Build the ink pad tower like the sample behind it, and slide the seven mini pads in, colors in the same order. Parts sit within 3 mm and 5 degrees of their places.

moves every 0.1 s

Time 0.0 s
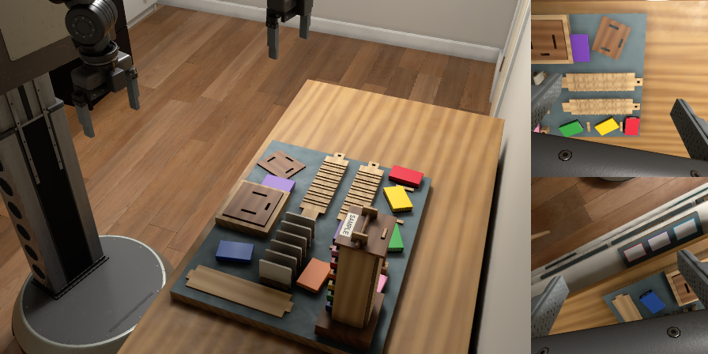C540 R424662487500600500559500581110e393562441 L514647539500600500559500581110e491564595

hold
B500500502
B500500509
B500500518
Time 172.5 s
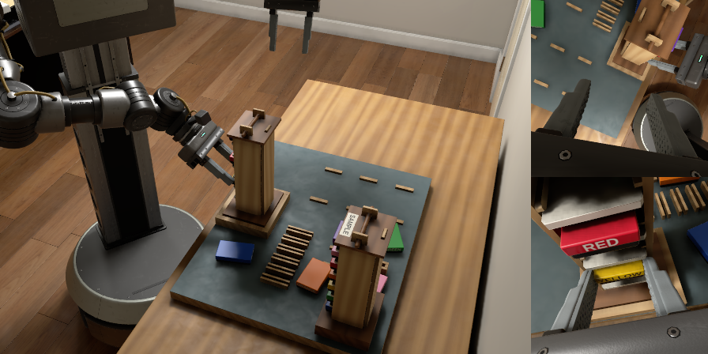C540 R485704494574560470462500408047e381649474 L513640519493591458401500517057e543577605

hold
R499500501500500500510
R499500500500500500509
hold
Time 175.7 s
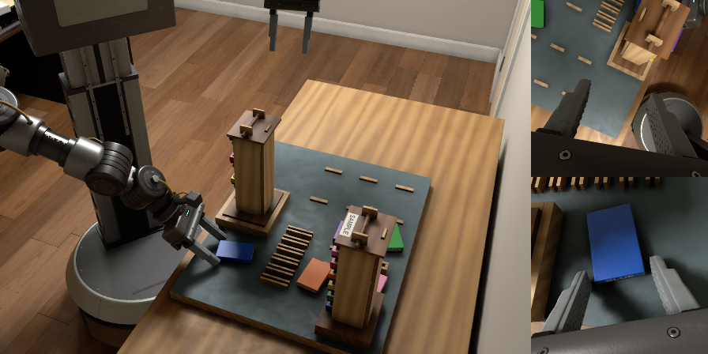C540 R477726458568572488484499401060e373648470 L513640519493591458401500517057e543577605

hold
hold
hold
R499499500
R499494500500500500493
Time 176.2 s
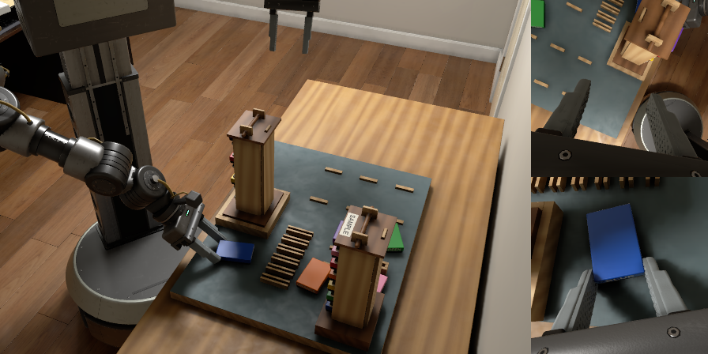C540 R476726458568572489484500401047e373648470 L513640519493591458401500517057e543577605

R500488500500500500504
R498480503500501500500
R495475508500502501500
R488474519501504503500
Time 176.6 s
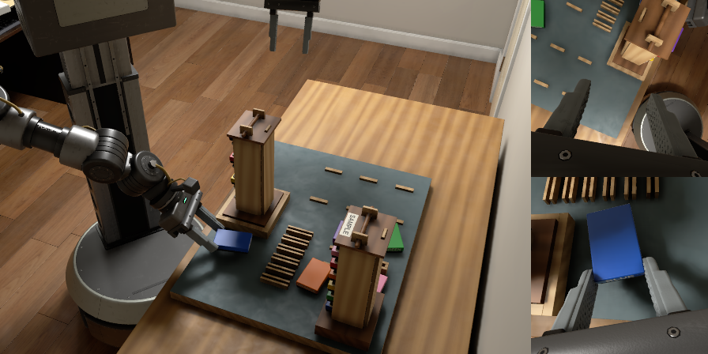C540 R475717460567573487482499402047e370644467 L513640519493591458401500517057e543577605

R480476530502506505500
R473482539502508505500
R470487544501508504500
R471496549501507502500
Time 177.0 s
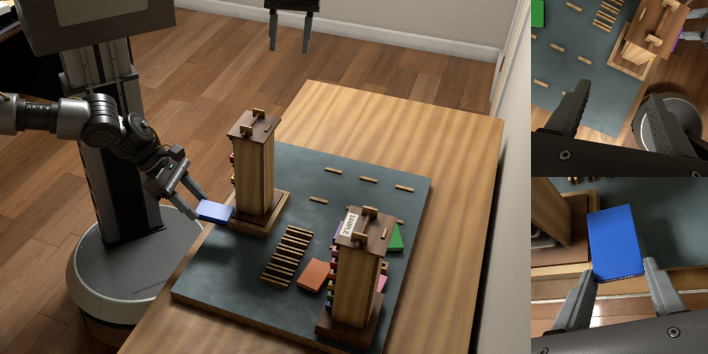C540 R464710476561577481471500404047e365640465 L513640519493591458401500517057e543577605

R475504550500507499500e500509503
R488511547499505497500e507518508
R502515542499504496500
R514517535499503496500
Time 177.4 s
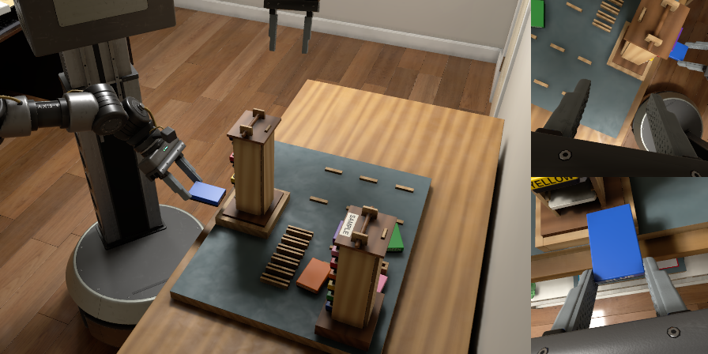C540 R461715495563574476464500407047e368647468 L513640519493591458401500517057e543577605

R521515527499503497500
R519509518
R514505512500501499500
R506502505
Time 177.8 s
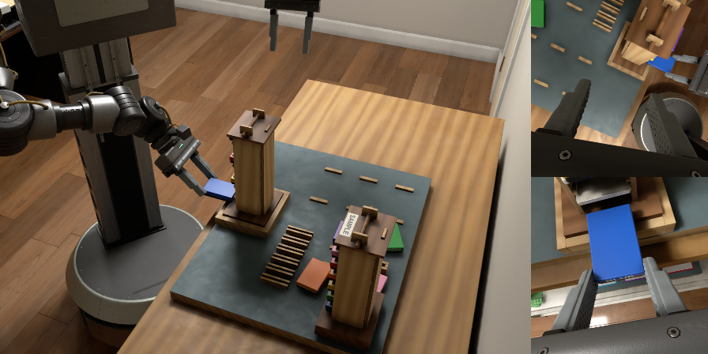C540 R468719502564573474462500408047e376653473 L513640519493591458401500517057e543576605

hold
hold
R500500500
hold
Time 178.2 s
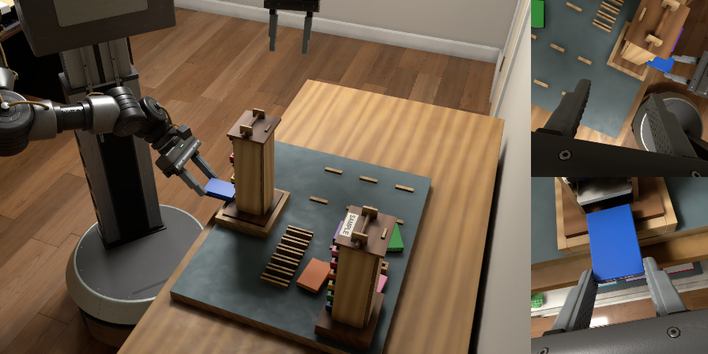C540 R468719502564572474462500408047e376654474 L513640519493591458401500517057e543577605

R501500500
R503500498
R505499497
R507499497
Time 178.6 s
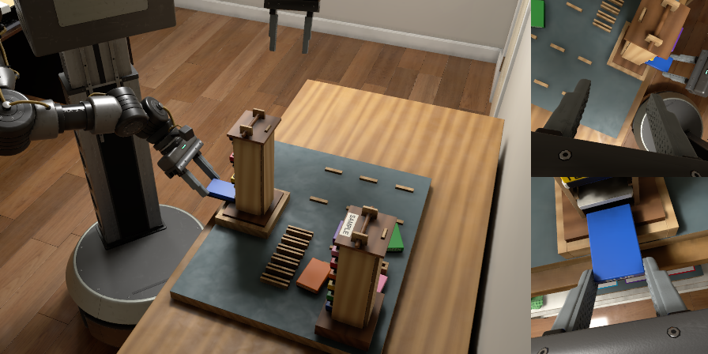C540 R470719501564572474462500407047e377653474 L513640519493591458401500517057e543577605

R508500497
R509500496
R513499495
R518499493
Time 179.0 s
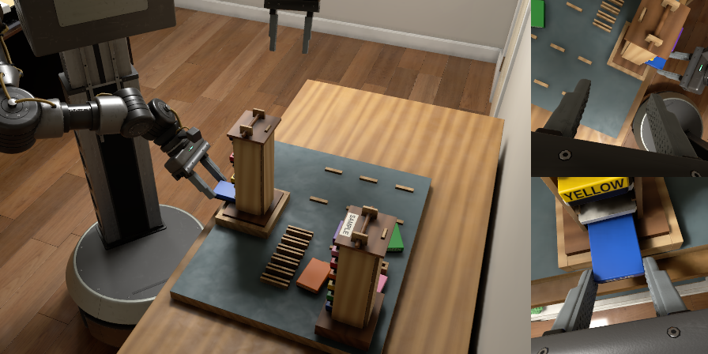C540 R475719499564572474462500407047e379653475 L513640519493591458401500517057e543577605

R522499491
R525500490
R522500491
R515500494
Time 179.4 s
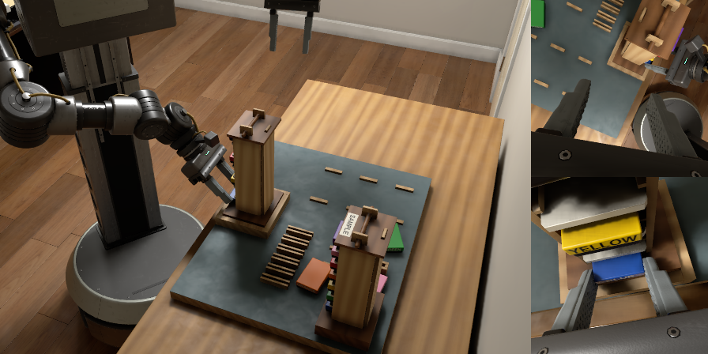C540 R484719495564573474462500408047e386651478 L513640519493591458401500517057e543577605

R508500496
R503501499
hold
hold
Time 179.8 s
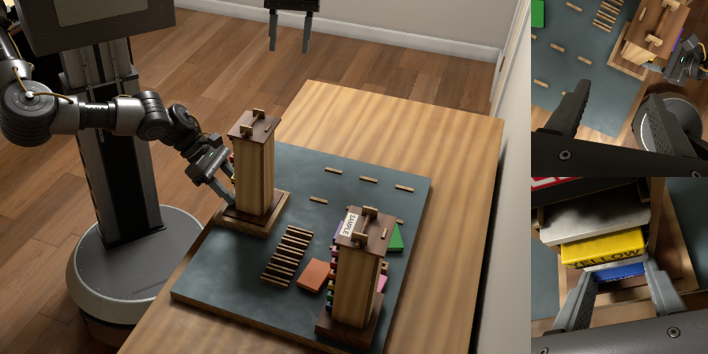C540 R485719495564572474462500408047e387651478 L513640519493591458401500517057e543577605

hold
R500501500500500500510
R500501500500500500509
hold
hold
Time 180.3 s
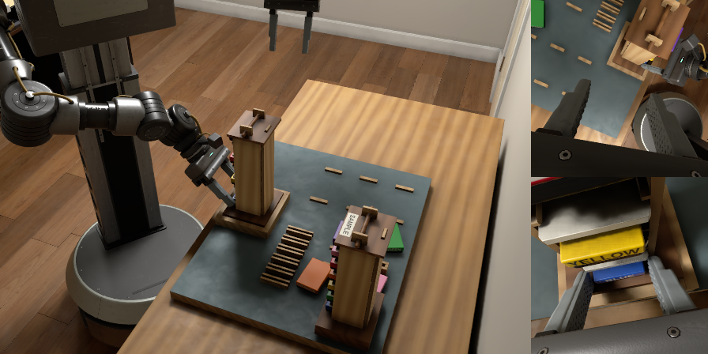C540 R485719495564572474462500408056e387651478 L513640519493591458401500517057e543577605

R499499500
R495496502
R490493503
R482488504500499500500
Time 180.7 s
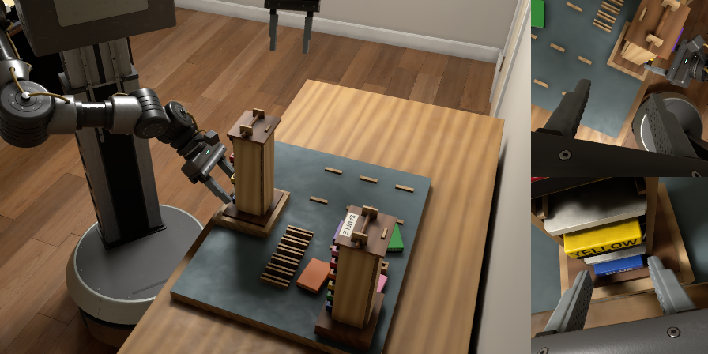C540 R483717496564572474462500407056e386651477 L513640519493591458401500517057e543577605

R473484502500498499500
R464480494500495497500
R457479484499491496500
R451477478498489494500
